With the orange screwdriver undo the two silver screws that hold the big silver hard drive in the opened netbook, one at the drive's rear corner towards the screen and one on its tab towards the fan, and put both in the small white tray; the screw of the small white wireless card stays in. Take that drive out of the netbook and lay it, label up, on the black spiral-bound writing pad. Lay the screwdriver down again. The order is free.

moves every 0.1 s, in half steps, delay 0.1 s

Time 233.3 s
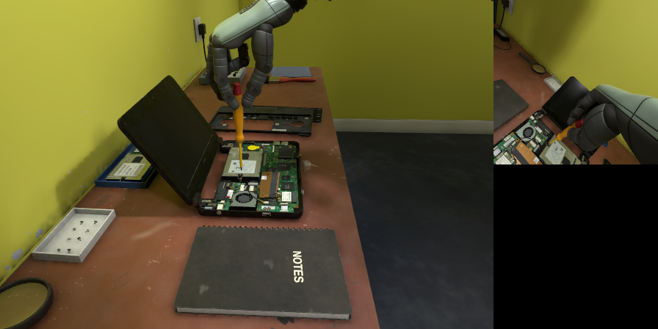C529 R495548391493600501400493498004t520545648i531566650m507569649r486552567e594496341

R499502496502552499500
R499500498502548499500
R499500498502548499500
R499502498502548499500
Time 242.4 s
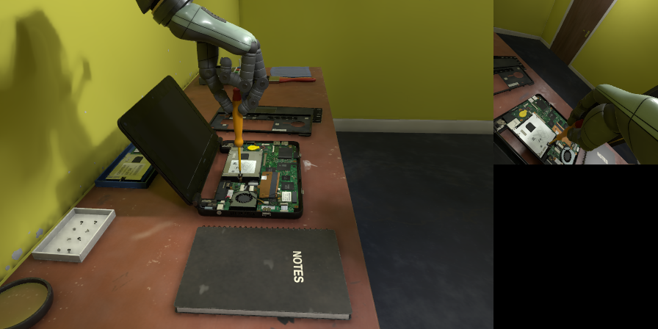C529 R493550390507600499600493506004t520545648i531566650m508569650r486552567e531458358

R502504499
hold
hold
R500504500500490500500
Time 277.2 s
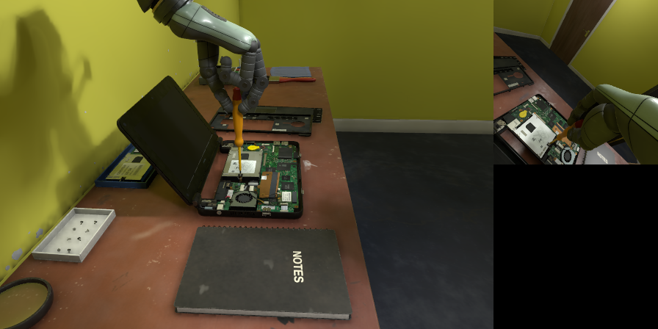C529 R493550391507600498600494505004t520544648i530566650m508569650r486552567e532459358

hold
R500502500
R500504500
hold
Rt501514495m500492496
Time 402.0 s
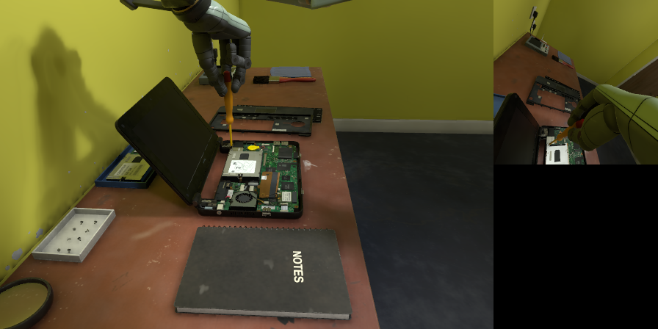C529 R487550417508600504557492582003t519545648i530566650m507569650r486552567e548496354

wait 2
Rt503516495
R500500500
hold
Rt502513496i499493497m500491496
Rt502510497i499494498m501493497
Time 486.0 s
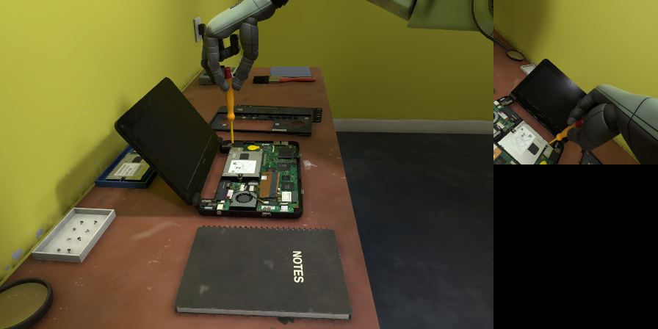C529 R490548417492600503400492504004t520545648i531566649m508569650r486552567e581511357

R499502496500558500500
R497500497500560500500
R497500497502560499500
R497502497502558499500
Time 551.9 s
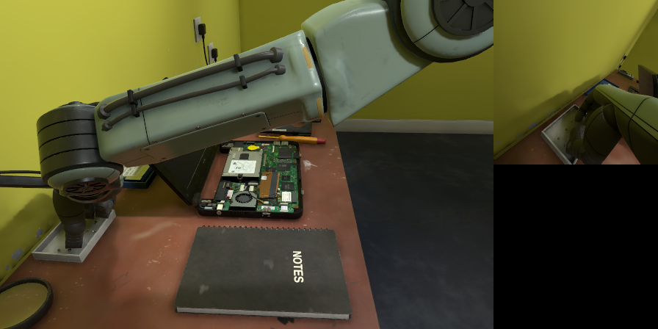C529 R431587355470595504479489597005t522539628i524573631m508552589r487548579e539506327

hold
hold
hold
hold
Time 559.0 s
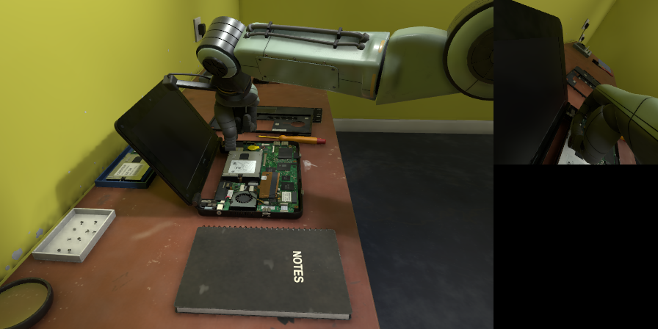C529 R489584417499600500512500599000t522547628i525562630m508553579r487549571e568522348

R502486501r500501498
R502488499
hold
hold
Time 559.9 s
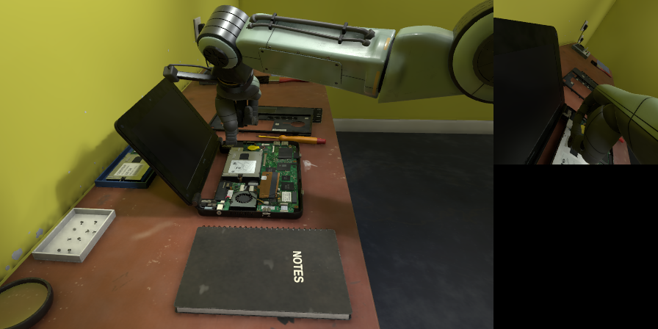C529 R490580415499600500512500599000t523547628i526562630m508554578r487550569e569523347

R517478446500500508500
R514478434502498508500
R507482422502496508500
R500488411503494510500
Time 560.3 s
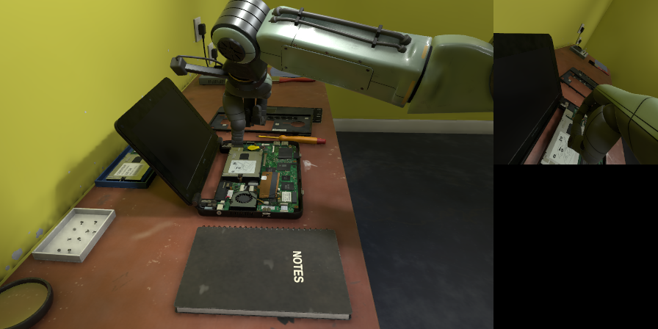C529 R494575404493600502511499599000t523547628i526562630m508553578r487550569e578527341

R491494403503492510500
R483496397501490510500
R481496395501488510500
R482496393503488510500
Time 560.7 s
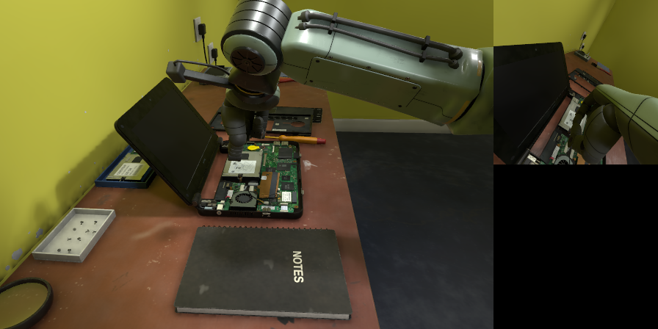C529 R492573384485599503506497600000t523547628i526562630m508553578r487550569e586529333

R482498393503490510500
R481498393501490512500
R481496395501488512500
R478498400501488510500
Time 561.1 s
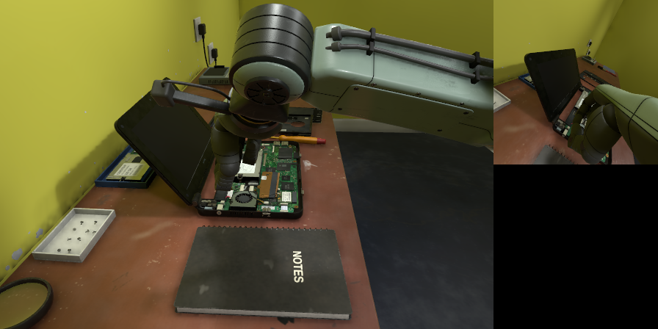C529 R488572360477597505498495600000t523547628i526562630m508553578r487550569e591530329

R464498418500488508500
R447500439502490506500
R429504467501490504500
R413504492501490502500
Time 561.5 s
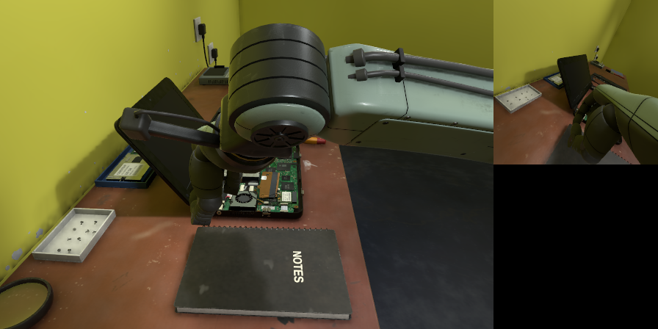C529 R480571342470595505491492599000t523547628i526562630m508553578r487550569e588529326

R404504506501490502500
R402504513502492501500
R401506517502492499500
R403506517502492499500
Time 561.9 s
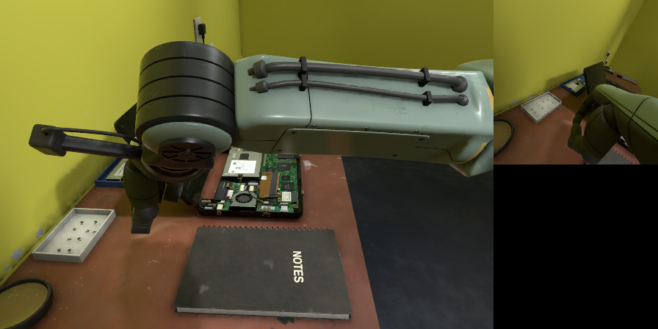C529 R460573342469595504484490598000t523547628i526562630m508553578r487550569e571525324

R416512520502494501500
R430516524501496502500
R445522529500498500500
R457526532
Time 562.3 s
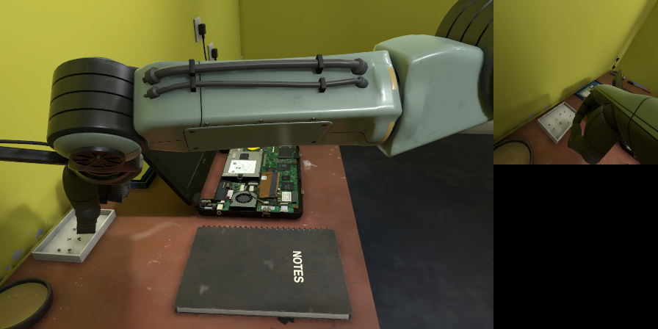C529 R441576346470595504480489597000t523547628i526562630m508553578r487550569e554517324

R464530530500498500500
R470530526
R480526520500500500500
R489524515
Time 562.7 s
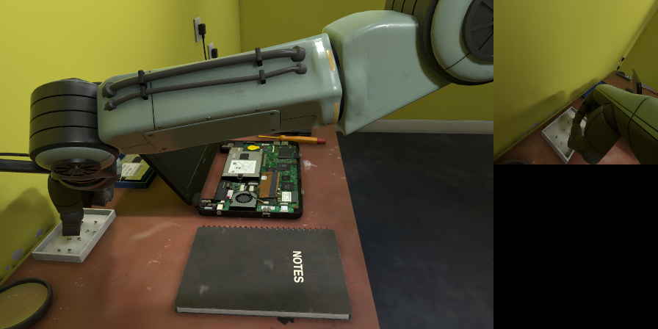C529 R432582352471596504479490597000t523547628i526562630m508553578r487550569e543509326

R496522509
R499520504
R501518502
R499514502
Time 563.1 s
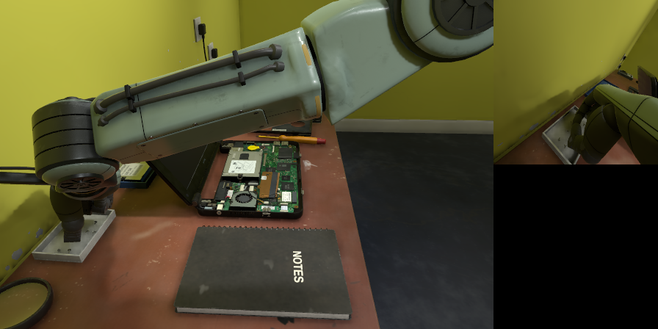C529 R431587355471596504479490597000t523547628i526562630m508553578r487550569e538505327

R499510502
hold
R502502499
hold
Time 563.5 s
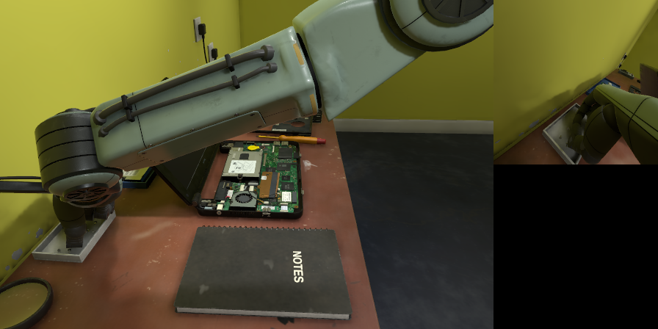C529 R431589355471595504479490597000t523547628i526562630m508553578r487550569e536503327

R500502500
hold
hold
hold
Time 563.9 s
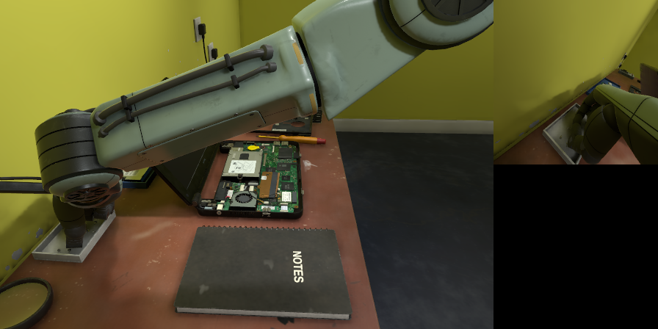C529 R431589355471595504479489597000t523547628i526562630m508553578r487550569e536503327

hold
hold
hold
hold
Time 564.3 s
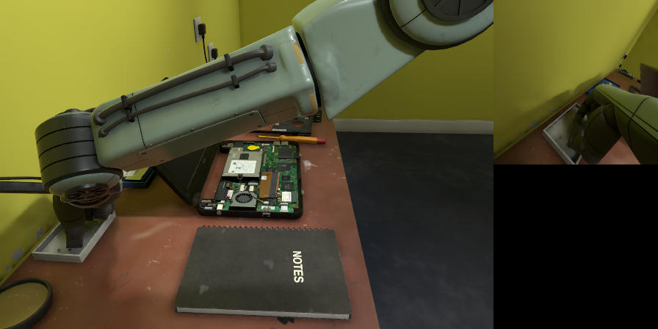C529 R431589355471596504479490597000t523547628i526562630m508553578r487550569e536503327

hold
hold
hold
hold
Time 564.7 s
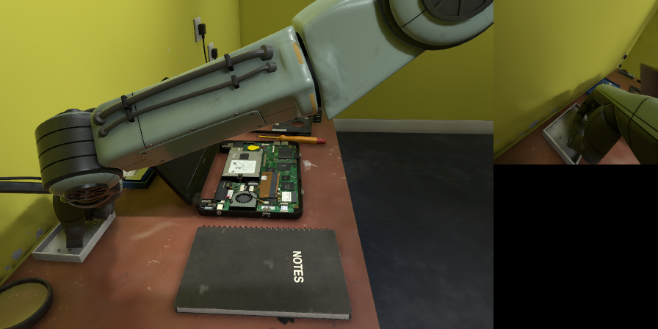C529 R431589355471596504479490597000t523547628i526562630m508553578r487550569e536503327

hold
hold
hold
hold
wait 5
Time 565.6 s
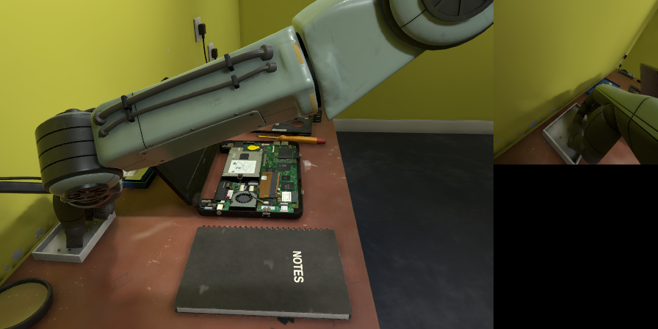C529 R431589355471596504479490597000t523547628i526562630m508553578r487550569e536503327

hold
hold
hold
hold
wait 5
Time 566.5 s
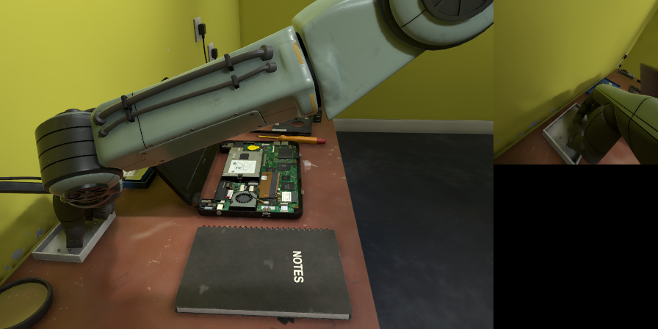C529 R431589355471596504479490597000t523547628i526562630m508553578r487550569e536503327

hold
Ri500498499
Rt500501500i500499500
Rt500499500i500501500
hold
Rt500498500i500501500
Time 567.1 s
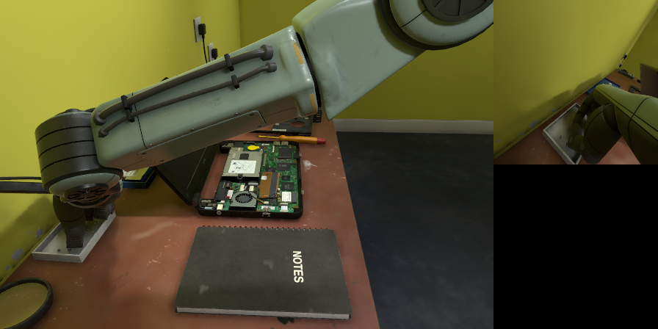C529 R431589355471596504479490597000t522547628i526563630m508553578r487550569e536503327

Rt500497500i500503500m500500502r500499502
Rt500496501i499504500
Rt500491501i499508500m500499505r500499504
Rt500490501i499507500m500499506r500499506
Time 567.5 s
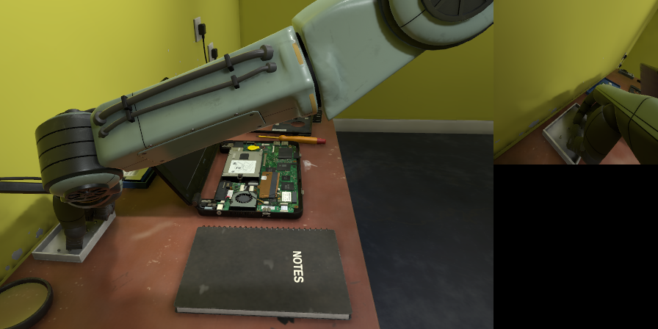C529 R431590355471596504479490597000t522544628i525567630m508553580r487550571e536503327

Rt500491501m500500507r500499506
Rt500494501m500500506r500499505
R502494499t500496501r500500503
R501488498i499501500m500500502r500500502
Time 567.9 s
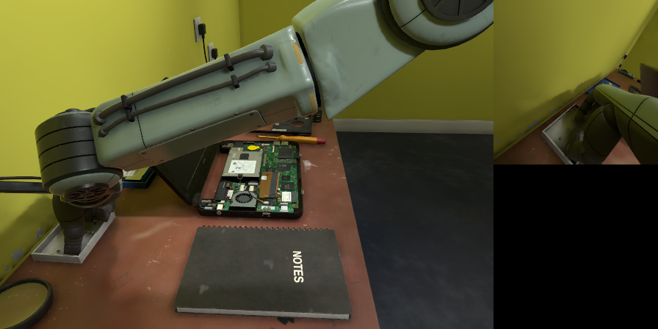C529 R431589355471596504479490597009t523535629i524573630m508553588r487548578e536503327

R504478493t500501500m500500501
R507466488t500505500r500500501
R519460478t500506499
R531458469501502502500t500504500
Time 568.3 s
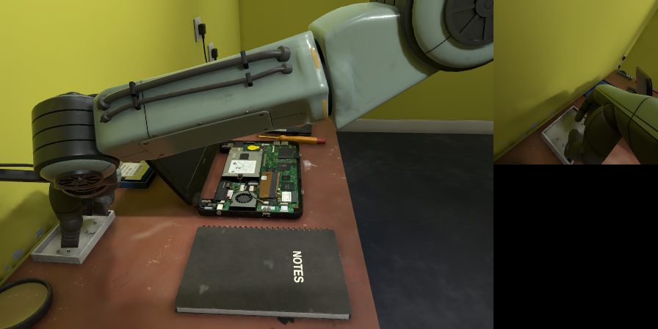C529 R432584353471595504479490597008t522536629i524574630m508552589r487548579e541507326

R544460462499504502500
R553460457499504502500
R560466460498508501500
R563474463496510501500
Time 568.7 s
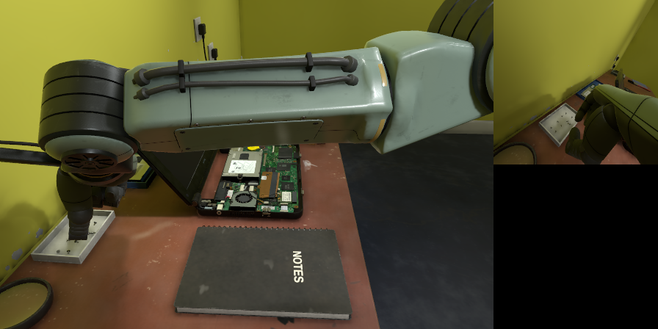C529 R442574344469595504482490598005t523539629i524574630m508552589r487548580e553516324

R555484471496510499500
R541492481498508499500
R522496490
hold
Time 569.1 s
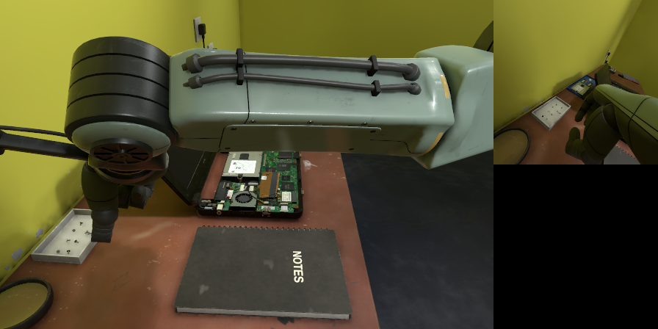C529 R453571339469595504488492599005t523539629i524574630m508552589r487548580e563521322

R500500500499502498500
hold
hold
Rt500499502i500502503m500500502
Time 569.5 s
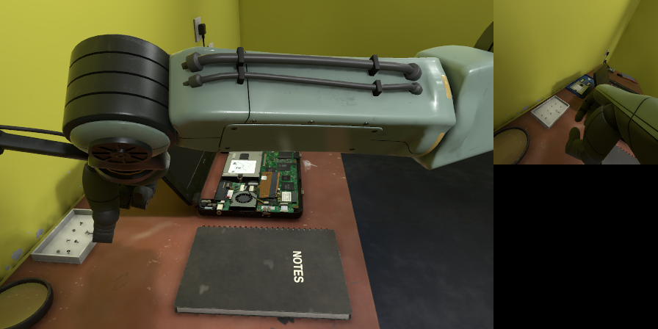C529 R453571339470595504489492599005t523539629i524574630m508552589r487548580e563521322

Rt500490511i499513514m499499514
Rt500472519i500531520m498517541
Rt501461517i504543514m499552555
Rt500464509i506533505m501563543
Rt498476500i507516499m502554519
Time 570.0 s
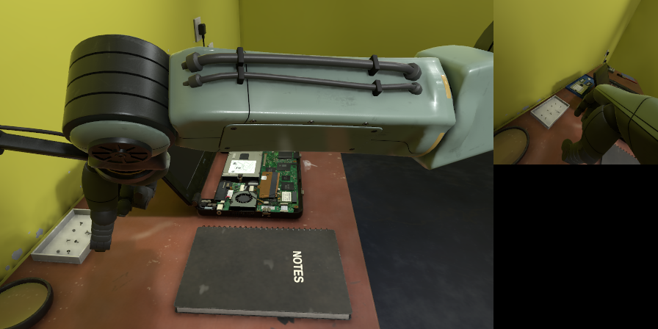C529 R453571339470595504489492599055t523513648i524605651m506568631r487548580e563521322

Rt497488498i504507499m502529503
Rt497494498i502504499m501513500
hold
hold
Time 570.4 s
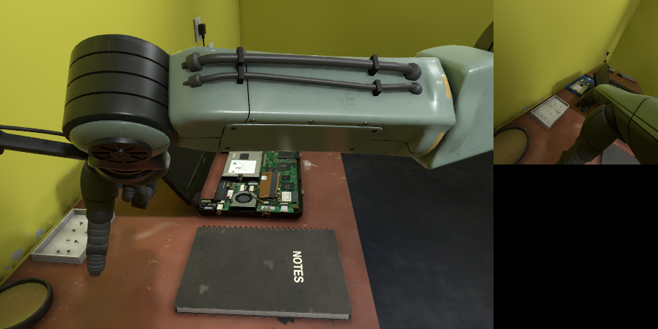C529 R453571339470595504489492599115t520489648i530624649m508624650r487548580e563521322

hold
R515498500
R529498501500502500500t500505501i500498500m500499499
R551496499498504499500i500495501m500496500
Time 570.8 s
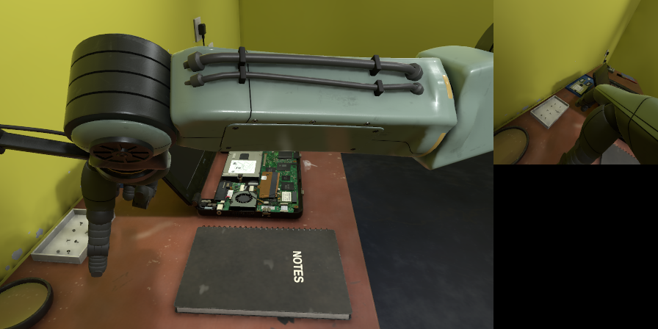C529 R454571339470595504489492599115t519487647i530625649m508625650r487548580e564522322

R572494500497506495500m500496500
R591494501496508493500t500504501m500499500
R599494505498510492500t500501500i500499500m500498500
R592496521498510492500
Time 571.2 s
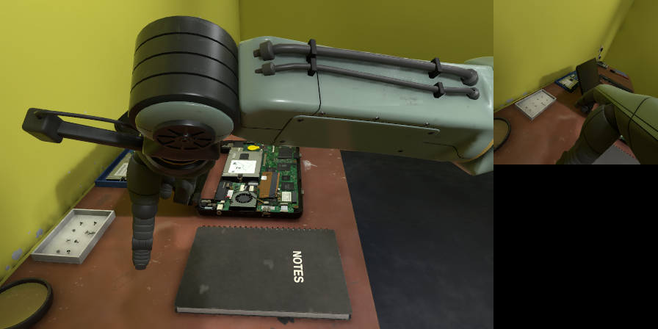C529 R470570339472596503493495600109t519493649i530620650m508622650r487548580e576526323

R577498542496510491500t500499500
R557502568497508488500
R540506591499508488500
R529508604497508488500
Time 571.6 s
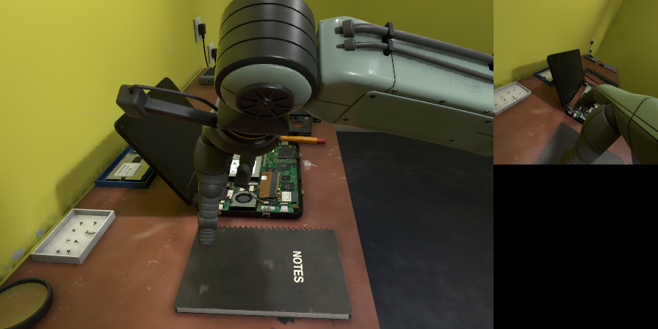C529 R487569348478598503500497600108t519493649i530620650m508620650r487548580e588530327

R524506609497508490500
R523506612499508490500
R521506612499506488500
R519508605501506489500
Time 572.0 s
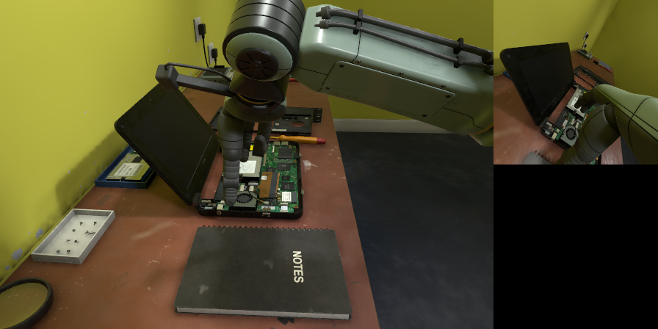C529 R493571372486599501505500600108t519493649i530620650m508620650r487548580e588530331

R516512595501506489500
R510516584501504489500
R506520571500502492500
R501522553500500494500
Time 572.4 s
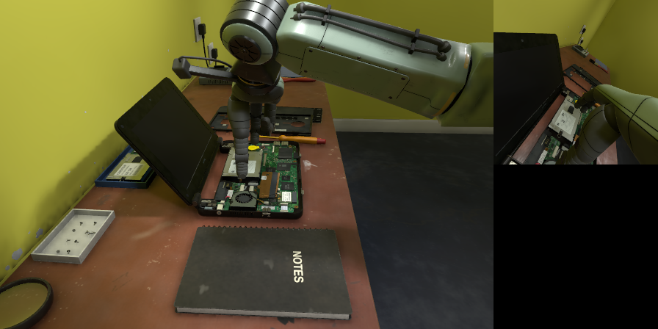C529 R497574393495600500509500600108t519493649i530620650m508620650r487548580e583528337

R500522539502500493500
R498520523
R501518510501500498500
R501514504
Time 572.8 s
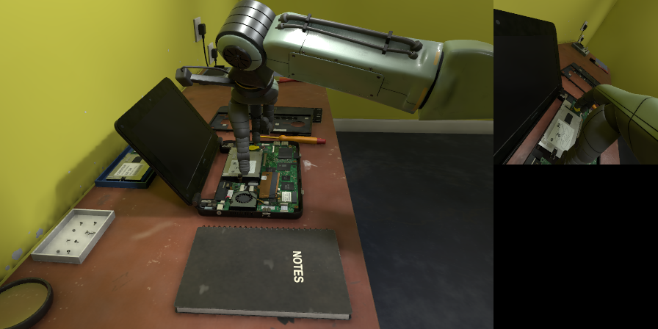C529 R497578402500600500509500600108t519493649i530620650m508620650r487548580e579527340

R500508500
R500504500
hold
hold
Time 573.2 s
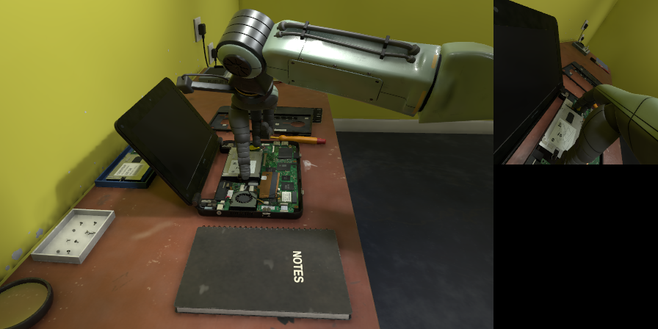C529 R498581403500600500509500600108t519493649i530620650m508620650r487548580e579527340

hold
R499502498
R499506498t500506501i500497501m500497500r500500499
R500508500t500501500i500499500m500499500r500500501
R500508500t500504501i500498500m500498500r500500499
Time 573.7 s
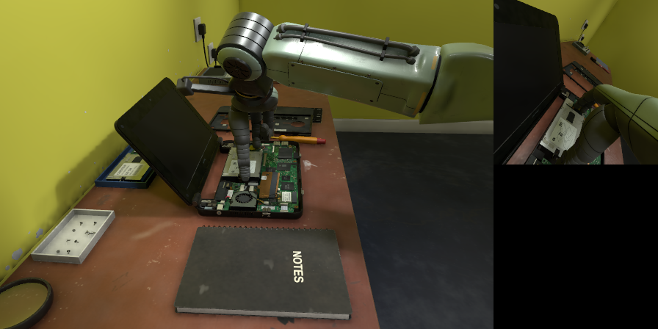C529 R498582402500600500509500600104t519495649i530619651m508619650r487548579e579527340

R500506500t500511501i500495500m500495500r500500497
R500504500t500498500i500501500m499500500r500501500
R500504500t500497499i500501500m500501500r500500501
Rt500495499
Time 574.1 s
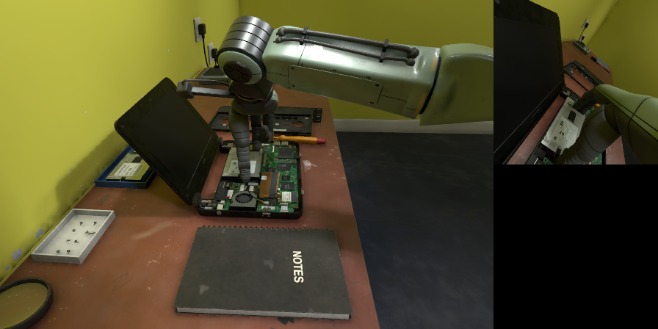C529 R497583402500600500509500600101t519497650i530617650m508617650r487549578e579527340

R500502500i500501500m500499500
Ri500501499m500501500
hold
Rt501497499m500501500
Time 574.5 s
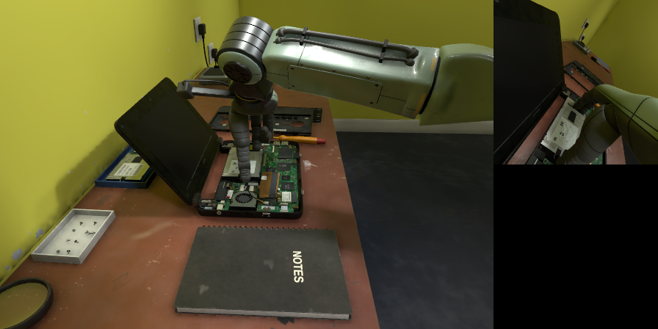C529 R497583403500600500509500600102t519496649i530617650m508618650r487548580e579527340

Rt501498499i500499500m500499500
R500504500t501503499i500495500m500495499
Rt500504500i500494500m500492500
Rt501506500i500494500m500495500
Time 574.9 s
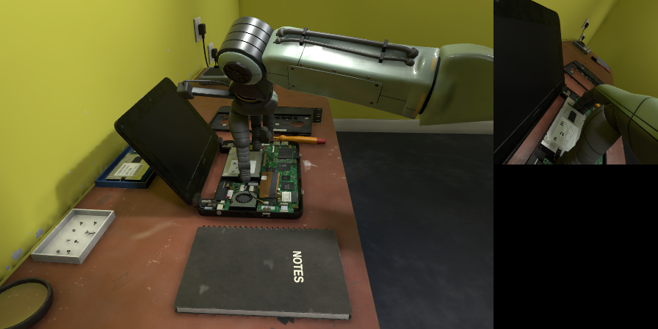C529 R497583402500600500509500600100t519496648i530615650m508615650r487548580e579527340

R500502500t501508500i500499500m500500501
hold
Rt500504501i500497501m500499500
Rt500507502i500493501m500495500r500500499
Rr500500497
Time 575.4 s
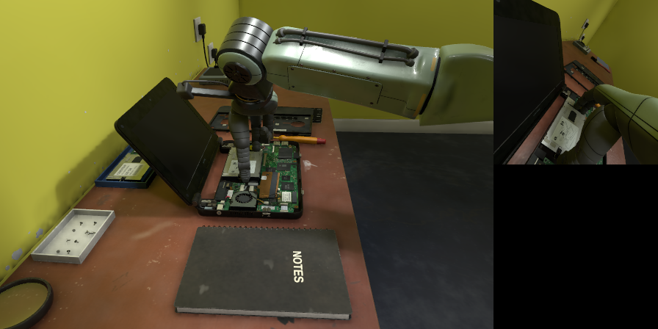C529 R497583402500600500509500600097t519499648i530614650m508615650r487548580e579527340

Rt500508501m500495500
Rr500501497
hold
hold
R501504498
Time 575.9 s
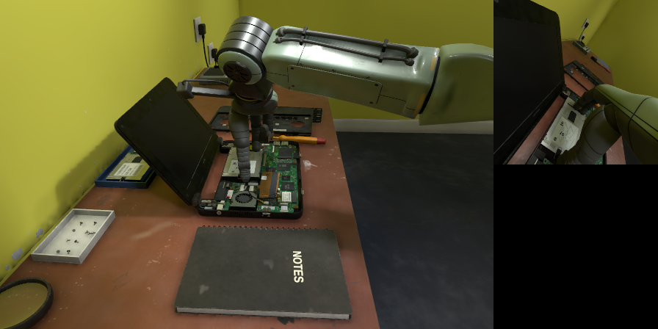C529 R497583403500600500509500600095t519499649i531613650m508613650r487549576e579527340

R501504496
hold
R500502494
R500502492
R500504492
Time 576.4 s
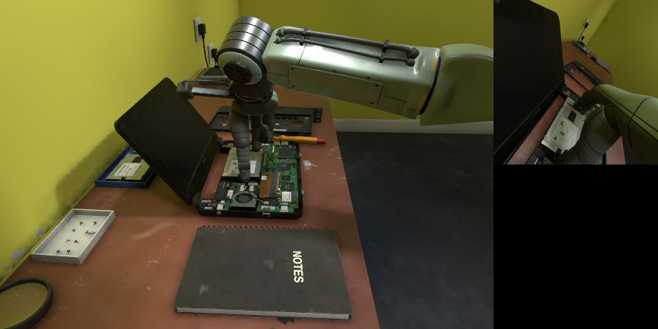C529 R497583402500600500509500600095t519500649i531613650m508614650r487549576e579527340

hold
R500504494
hold
hold
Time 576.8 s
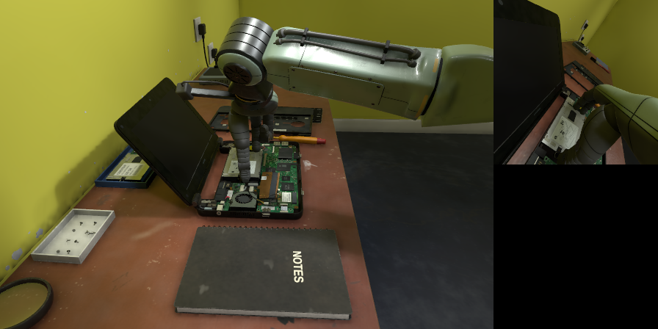C529 R497582401500600501509499600093t520502649i531613650m508614650r487549576e579527339

Rm500496500r500500499
hold
hold
R500504500t500501500i500498500m500498500r500499501
R501502502t500496500i500502500m500502500r500499503
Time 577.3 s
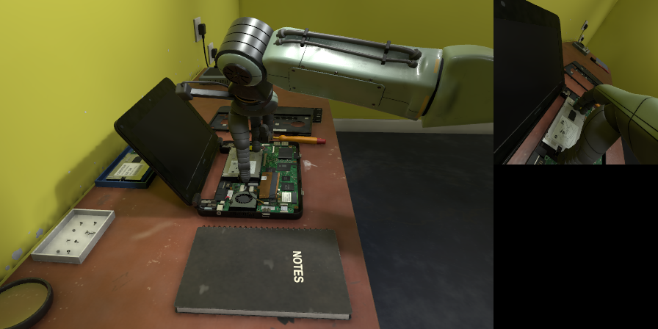C529 R497582401500600501509499600092t519503649i531612650m508614650r487549575e579527339

R501502504t500492500i500505500m500504500r500499505
Rt500492499i500506500
R501504502500500500500t500495500i500505500m500503500
R500504500i500501500
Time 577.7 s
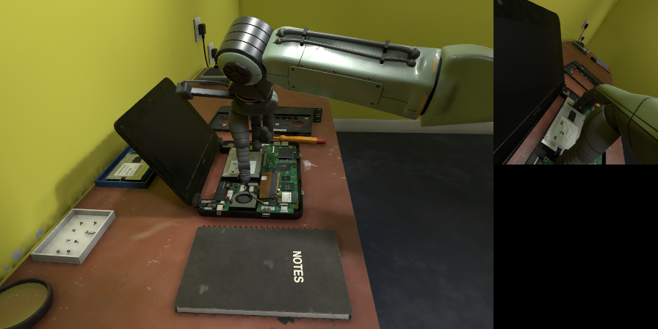C529 R497583402500600501509499600101t519497649i531618650m508617650r487548579e579527340

R500506500502500499500t500496499
Rt500495499
hold
Rt501495499
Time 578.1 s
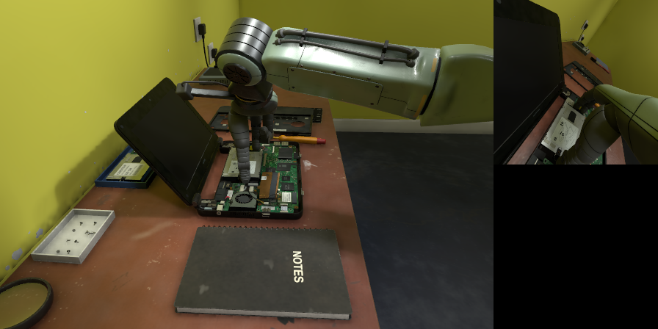C529 R497583402500600501509499600103t519496649i531618650m508618650r487548580e579527340

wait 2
Rt501497499i500496500m500496500
Ri500494500m500493500
Rt500498500i500494500m500495500
Ri500494500m500495500
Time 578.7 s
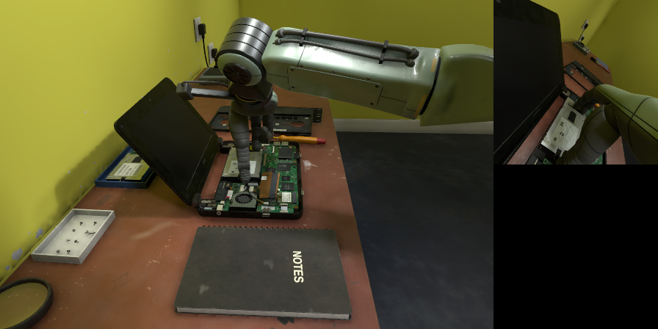C529 R497583402500600501509499600100t519495649i531614650m508615650r487548580e579527340

Rt500503500i500498500m500499500
Rt501507501i500497501m500497500r500500498
Rr500500497
Rr500500496
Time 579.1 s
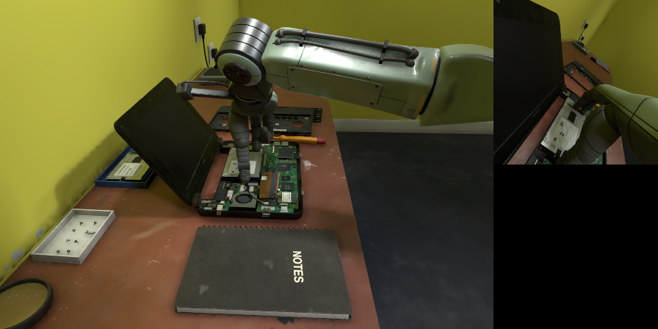C529 R497583402500600501509499600098t519496649i531613650m508613650r487548579e579527340

hold
R501504498r500501497
R501502498
R499500498
